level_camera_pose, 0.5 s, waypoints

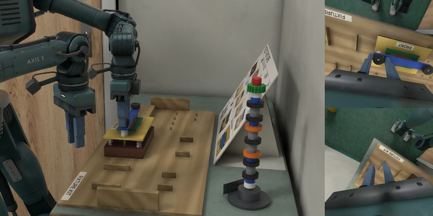R -189 401 993, 0 100 1, -59 -1 80, 23. L -102 441 1239, 0 100 0, 14 0 99, 36. Base. Camera 557, 0 31 95, 100 -1 0
R453600498500600501441499580023 L475610560500600500514500599036 B500500500

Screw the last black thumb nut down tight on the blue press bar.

L475610560500600500475500597020
